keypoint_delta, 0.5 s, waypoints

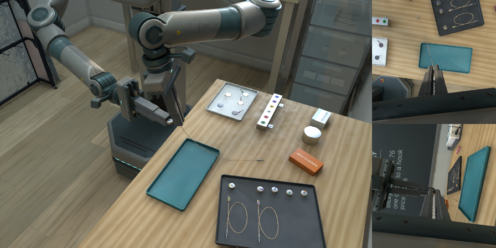R -60 574 651, 78 0 -62, 0 100 0, 7. L -23 562 634, 25 97 -6, -24 0 -97, 5. Camera 721, 0 67 74, 100 0 0

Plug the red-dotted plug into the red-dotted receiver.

R500500500500507500500494500 L495501502501499504499499495
